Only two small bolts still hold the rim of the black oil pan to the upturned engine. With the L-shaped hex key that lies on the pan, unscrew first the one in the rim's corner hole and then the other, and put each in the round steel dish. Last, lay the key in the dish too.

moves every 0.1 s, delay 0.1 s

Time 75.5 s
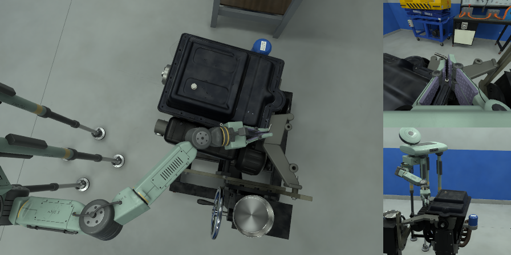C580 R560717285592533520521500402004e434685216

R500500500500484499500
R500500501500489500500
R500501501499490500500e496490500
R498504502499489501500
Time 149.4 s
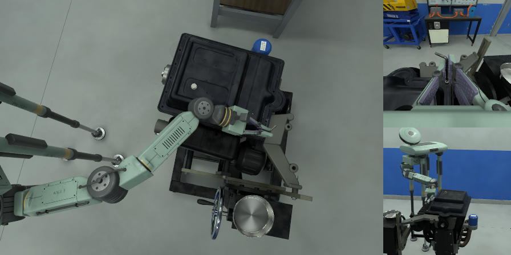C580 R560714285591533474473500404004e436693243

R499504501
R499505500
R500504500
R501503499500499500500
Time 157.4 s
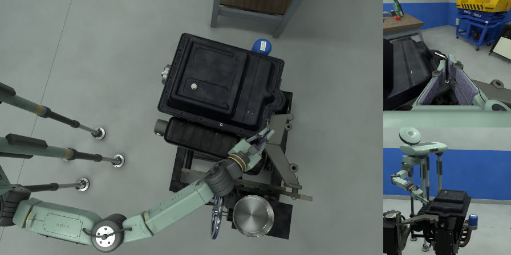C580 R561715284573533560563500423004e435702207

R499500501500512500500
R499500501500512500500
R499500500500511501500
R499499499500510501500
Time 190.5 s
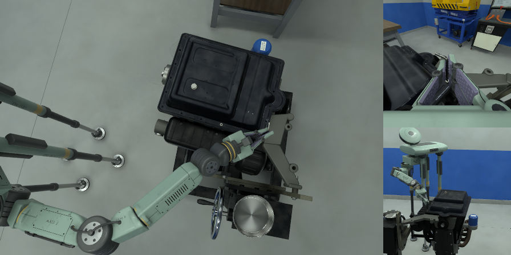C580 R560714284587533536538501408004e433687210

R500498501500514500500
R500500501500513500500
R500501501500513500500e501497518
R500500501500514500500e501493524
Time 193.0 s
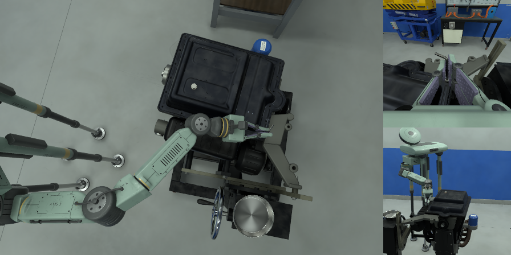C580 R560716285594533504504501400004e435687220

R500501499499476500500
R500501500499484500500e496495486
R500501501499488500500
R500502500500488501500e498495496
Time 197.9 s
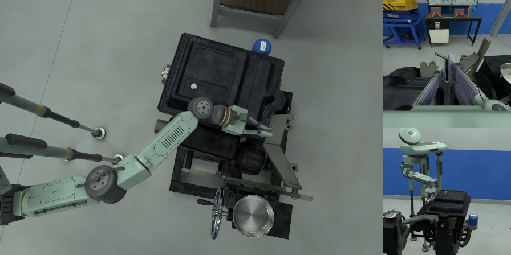C580 R560714286591533474473500404004e435693243

R501501499e502508497
R500504500e501503499
R500504501
R500504500
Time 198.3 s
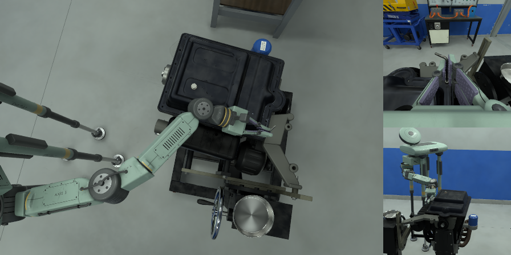C580 R560715286591532474473500404004e436695242

R500503500
R500504500501499500500
R500505500500495500500
R501505499500490501500
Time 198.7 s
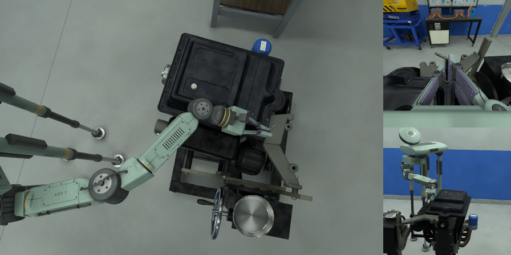C580 R560715286592532476474501403004e436695239

R501505499500483501500
R501505499500476501500
R501505498500471501500
R501505498499469501500
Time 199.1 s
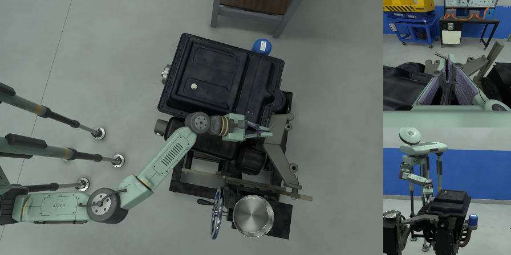C580 R560715285595532502502501400004e436692220

R500505498499473501500
R500505499499479501500
R500505499499481501500e497501485
R500505499499483501500e499505490
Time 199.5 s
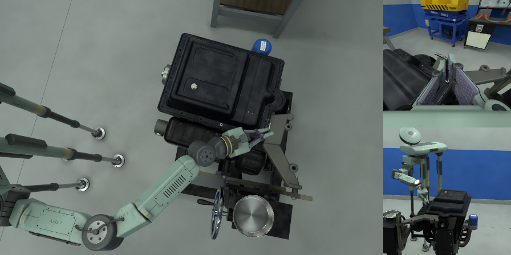C580 R560715285588532536538500407004e434692208

R501505499500485501500e500510493
R501504499499487500500e503520495
R502504499499488500500e504530498
R502503499499487500500
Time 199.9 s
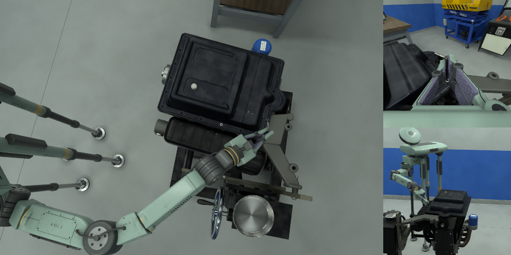C580 R560715284578532553556500417004e435700206

R502504499500486500500
R501504499500485500500
R500502499500489500500
R500499500
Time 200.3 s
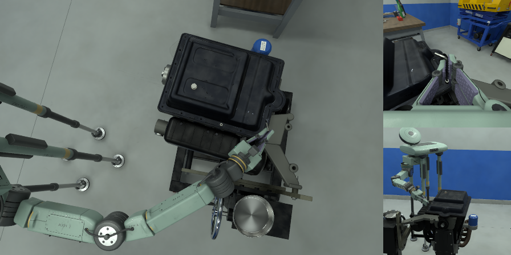C580 R561715284566532568572500430004e437710211

R501497501499502500500
R501496501500508500500
R499498500500512500500
R499499501500513500500
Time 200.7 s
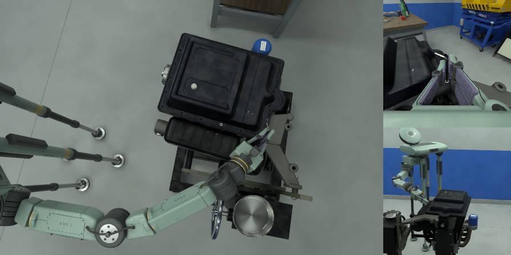C580 R561714284570532564568500426004e436706208

R499499501500513500500
R499499501500513500500e495464500
R499500500500513501500e495468505
R499501501500514501500
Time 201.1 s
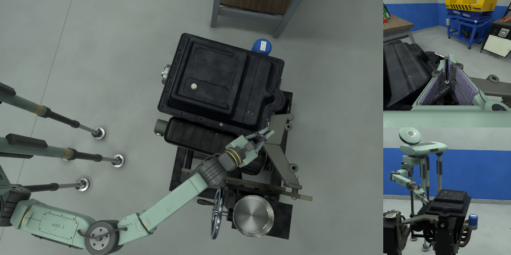C580 R561714284581532549552499415004e434692207

R500501501500515501500
R500499501501515500500
R500498501501515500500
R501499500501514500500
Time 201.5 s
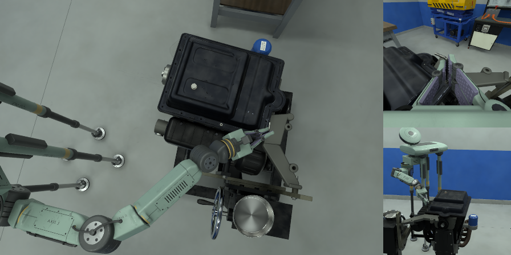C580 R560714285589533531533500406004e434689211

R500499502500514500500
R500500501500515500500
R500501502500520500500e502498532
R501501501500530500500
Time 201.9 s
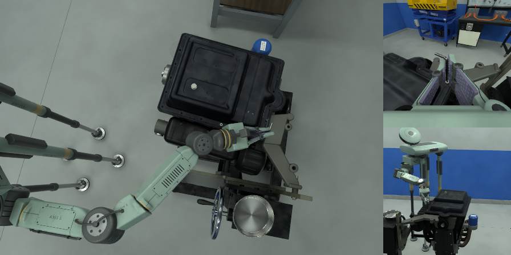C580 R561714285594533511512501401004e436690220

R500499503500532500500
R498500503500523500500
R498501500499513500500
hold
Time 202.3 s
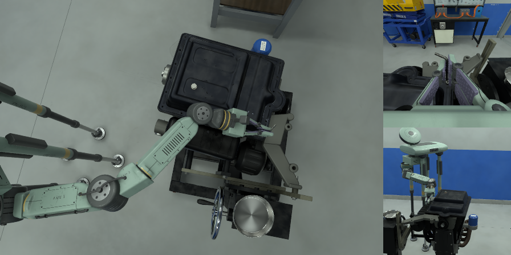C580 R560714286592533477475501403004e436693242

R500500501500501500500
hold
hold
R501503499
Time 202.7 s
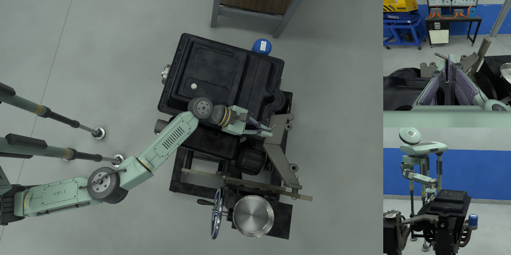C580 R560714286591532474473500404004e436694243

R501505499
R500505500
R500504500
R500504500500499500500
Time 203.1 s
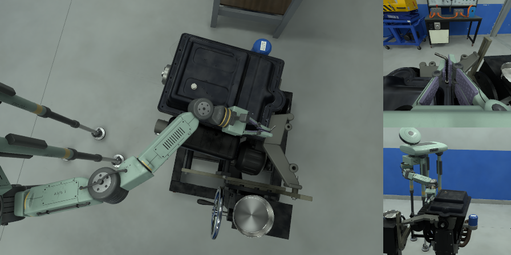C580 R560715285591532474473500404004e436694243

R500505500500497501500
R501505500500493501500
R501505499500489501500
R501505499500482501500
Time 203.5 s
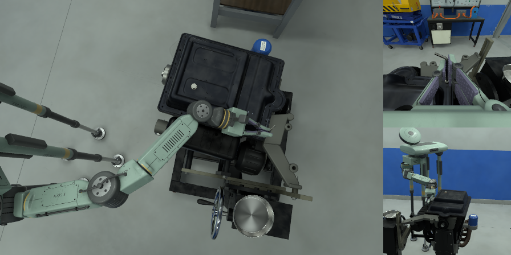C580 R560715285593532481480500402004e436693235

R501505499500475501500
R501505498500470501500e496493446
R501506498499470501500e494496455
R500505499499475500500e495497469
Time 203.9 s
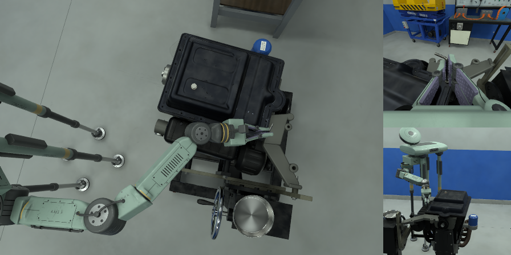C580 R560715285593532516516501401004e435690214

R500506499500481501500
R500506500499484501500e498497491
R500506500499486501500e499501494
R501506499499487501500e501509494
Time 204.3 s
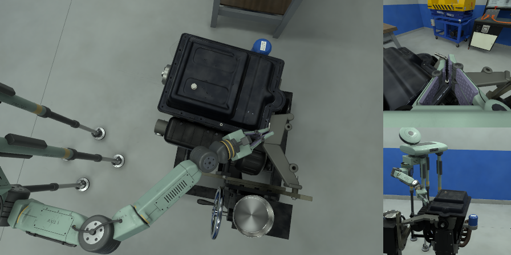C580 R560715284586532541543500410004e433689208

R501505500499488501500e502519493
R501505500499489501500e504528494
R501504500500489500500
R501504500500489500500
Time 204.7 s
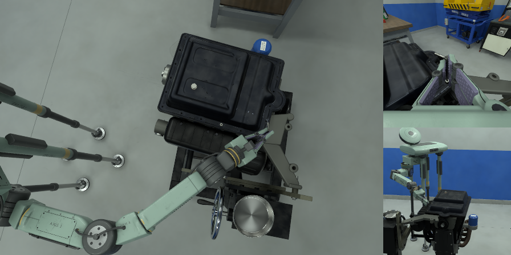C580 R561715284577533554558500418004e435699206

R502504499500488500500
R502504499500486500500
R501503499500489500500
R500500500
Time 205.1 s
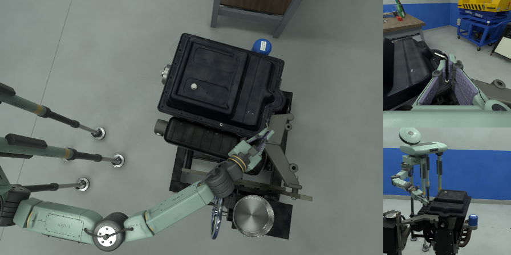C580 R561716283566532568572501430004e437709211

R500495501500502499500
R500494501500508499500
R500497501500511500500
R499500501500512500500
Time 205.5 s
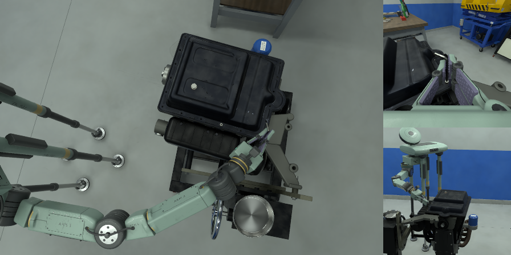C580 R561714284570532564568500426004e436705208

R499500501500512500500
R499500501500512500500e495464501
R499499500500512501500e494463507
R499500500500512501500e496468512
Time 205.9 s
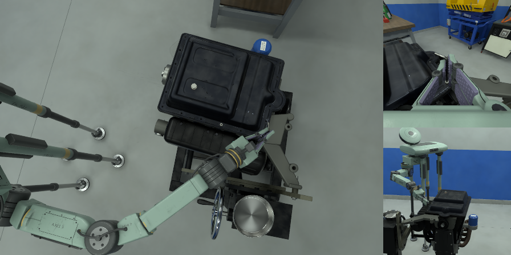C580 R561715284580532551554499416004e434691207

R500500500500513501500
R500500502501513501500
R501499501501513500500
R500499501500512500500
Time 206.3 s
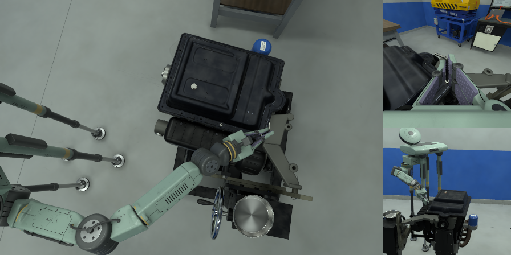C580 R561715284587533536538500407004e433686211

R500499501500512500500
R500500501500512500500
R500500500500513500500e501499515
R500500501500513500500e501496520
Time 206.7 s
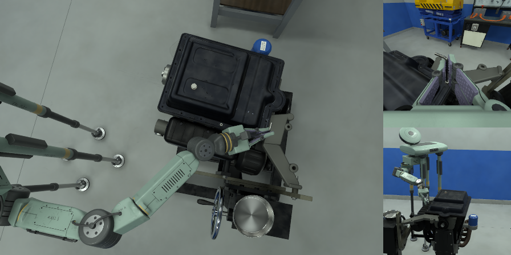C580 R561714285592533520521500402004e434687216

R500500501500519500500
R501500502500530500500
R500501503500531500500
R498501503500522500500
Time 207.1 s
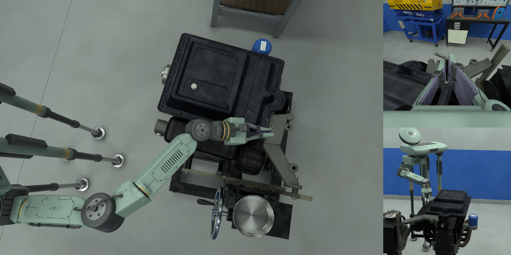C580 R561714285594533489488501401004e436690236

R499501499500511500500
hold
R500501501500501500500
hold
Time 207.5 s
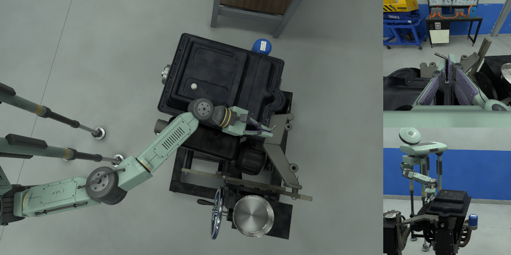C580 R561714285591533475473501404004e435692243

hold
R500500500
hold
Re502505499
hold
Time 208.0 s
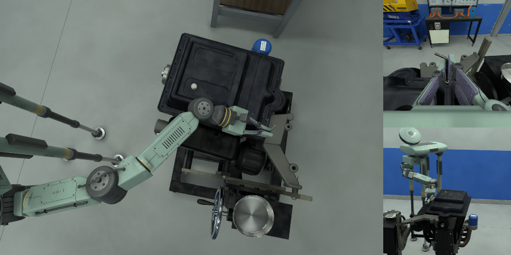C580 R561714286591533475473501404004e435693243

R500502499e502507497
R499503500499500499500
R500504500
R500503500
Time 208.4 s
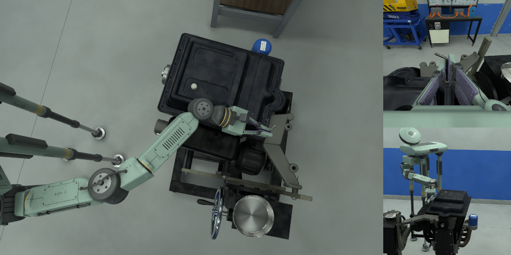C580 R560715286591532474473500404004e436695242

R500504500500499500500
R501504499500498500500
R501503499500494500500
R501501499500488500500
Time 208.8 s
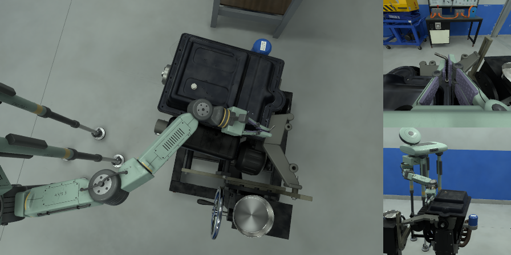C580 R560716285592532476475500403004e436694239

R501501498500481500500
R501501498500475500500
R501502498500471500500
R500502499500470500500
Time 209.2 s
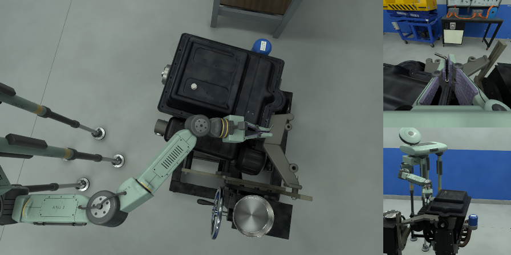C580 R560716285595532505505501400004e436692218

R500502499499475500500
R500502500499480500500
R500502500499483500500e498501488
R500502500499484501500e499506491
